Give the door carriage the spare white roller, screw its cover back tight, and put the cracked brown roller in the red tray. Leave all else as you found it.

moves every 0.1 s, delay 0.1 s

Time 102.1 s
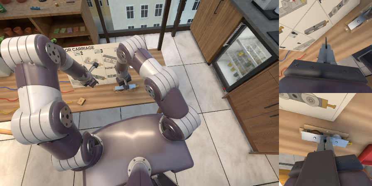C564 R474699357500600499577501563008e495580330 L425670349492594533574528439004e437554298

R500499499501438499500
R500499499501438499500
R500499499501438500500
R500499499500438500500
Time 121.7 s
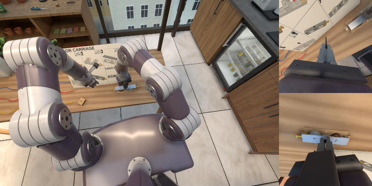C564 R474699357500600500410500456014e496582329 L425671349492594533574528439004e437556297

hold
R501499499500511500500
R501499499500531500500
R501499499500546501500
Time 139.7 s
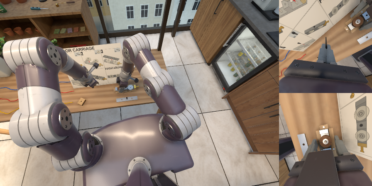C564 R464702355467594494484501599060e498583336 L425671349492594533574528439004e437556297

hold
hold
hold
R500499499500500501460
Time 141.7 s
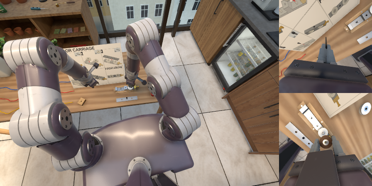C564 R493687358498597524540479589043e504563329 L425671349492594533574528439004e437556297

R556495499512534500500
R549496498509533507500
R542497498505533513500
R537497498502533517500
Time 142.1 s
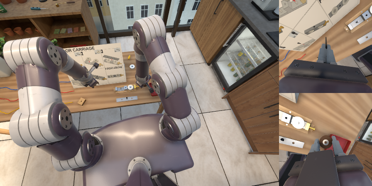C564 R514685358509593536577471557043e514562332 L425671349492594533574528439004e437556298

R535497497501533519500
R535500497500531518500
R534506497500527515500
R530512498500519510500
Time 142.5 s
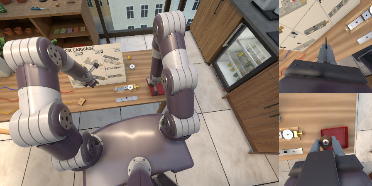C564 R527685358501594534597491521043e526561335 L425671349492594533574528439004e437556297

R523516499500509504500
R516515498
Re508508492
R502501499500500500500
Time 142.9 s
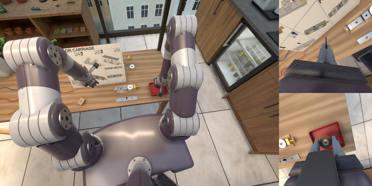C564 R536691357499594534600500504043e537567340 L425671349492594533574528439004e437556297

hold
hold
R500511501
R501522503
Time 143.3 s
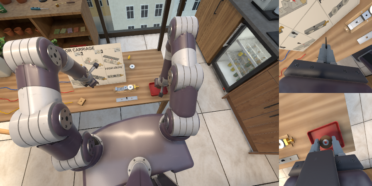C564 R537692357499594533600500504043e538568340 L425671349492594533574528439004e437556297

R501525503
R500521501
R500516499
R500510498
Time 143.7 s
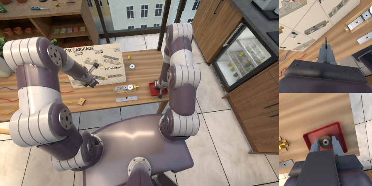C564 R537701359499594533600500504043e538577345 L425671349492594533574528439004e437556297

R500505498
hold
hold
hold
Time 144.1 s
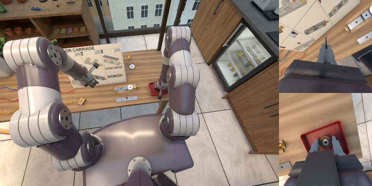C564 R537704359499594534600500504043e538580346 L425671349492594533574528439004e437556298

R500499500500500500500
hold
hold
hold
R500499498500500500519
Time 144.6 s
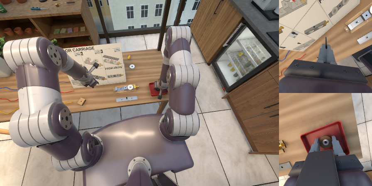C564 R537704359498594534600500504043e538580346 L425671349492594533574528439004e437556297

hold
hold
hold
hold
R500490499
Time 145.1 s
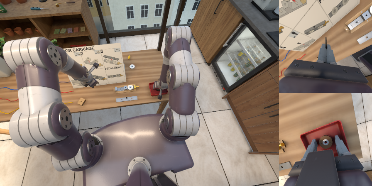C564 R537704359498594534600500504062e538580346 L425671349492594533574528439004e437556297

R499479499
R495470503500498499500
R489466509500494498500
R479474521499489497500
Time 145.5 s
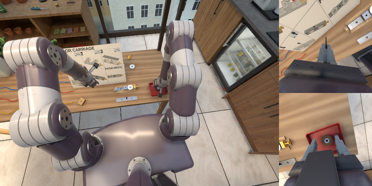C564 R536695360499594534600499506062e537573343 L425671349492594533574528439004e437556297

R468487532499484496500
R462494539499482496500
R461495540499483497500
R461495540499484498500
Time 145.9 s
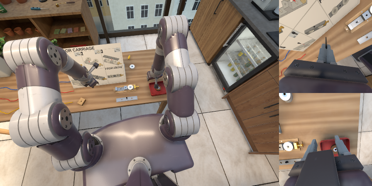C564 R523689373497595532596494528062e529567339 L425671349492594533574528439004e437556297

R461495539499485499500
R461495539499486501500
R460495540499486502500
R458494541500485504500
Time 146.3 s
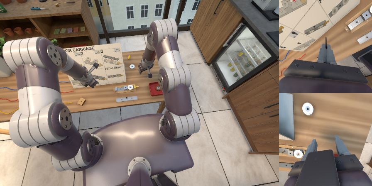C564 R507688390491596528588494547062e522571341 L425671349492594533574528439004e437556297

R458495540500485505500
R462500538501487505500
R466507534502490505500
R475514526502494504500
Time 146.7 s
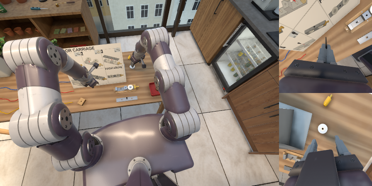C564 R490688406481595525577499564062e517581344 L425671349492594533574528439004e437556297

R484517517
R492513509
R498506503501500500500
hold
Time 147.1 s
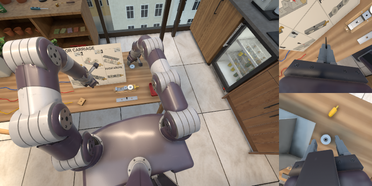C564 R484694412477594525575501567062e515594347 L425671349492594533574528439004e437556297

hold
R500509498
R500519497
R500522497
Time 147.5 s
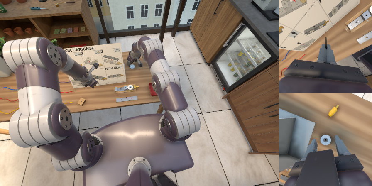C564 R483696412478594525575500567062e514596347 L425671349492594533574528439004e437556297

R500517499
R500514498
R500512498
hold
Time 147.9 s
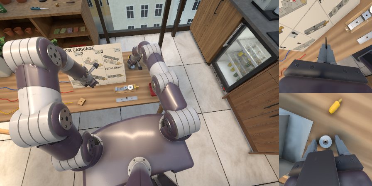C564 R483704412478594525575500567062e514603348 L425671349492594533574528439004e437556297

R500501499
hold
hold
R501499499500500500460
R501499499500500500460
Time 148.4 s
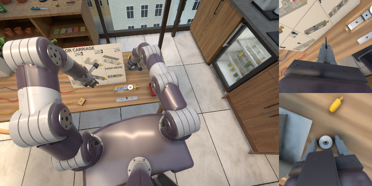C564 R483705411477594525575500567062e514605348 L425671349492594533574528439004e437556297

R501499499500500500460
R500499499500500500490
R500499499500500500490
R500499499500500500490
Re501506497
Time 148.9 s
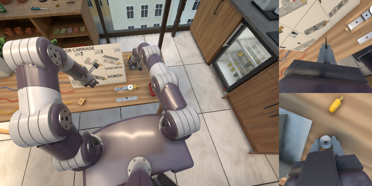C564 R483705412478594525575500567042e514605348 L425671349492594533574528439004e437556297

Re502507496
Re502507496
Re502507495
R501498498
R503493495
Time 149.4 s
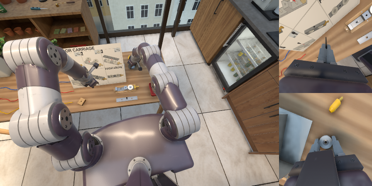C564 R483705412478594525575500567042e514605348 L425671349492594533574528439004e437556297

R506485492
R513475484
R519468476500500500500
R519472472501500496500
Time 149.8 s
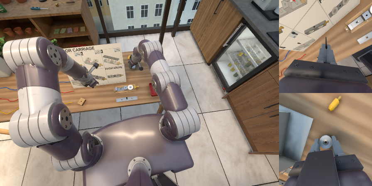C564 R486700408477594525575500567042e515596347 L425671349492594533574528439004e437556297

R515483471501501490500
R510491472502500489500
R507494474504500492500
R506495473503499496500
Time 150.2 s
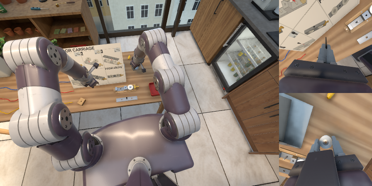C564 R492692398487595528574491566042e514581343 L425671349492594533574528439004e437556297

R504495472502499500500
R503495471499499505500
R503496470497500508500e522514454
R495496468494493509500
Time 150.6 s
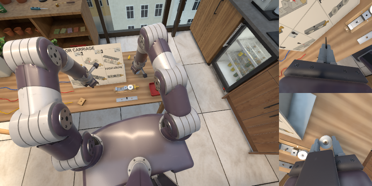C564 R495690387487594532574488566042e514573339 L425671349492594533574528439004e437556297

R487496458491484509500
R474497445489471507500e497487498
R464497441492461503500e488491491
R461496446497457501500e482495489
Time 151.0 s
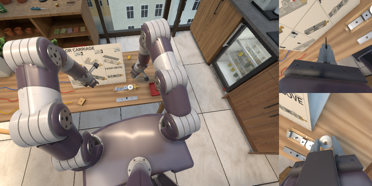C564 R489688374474594522560498580042e514569337 L425671349492594533574528439004e437556297

R460496451499456501500e479498488
R462500454500459501500
R465505457500465501500
R473510467500477501500
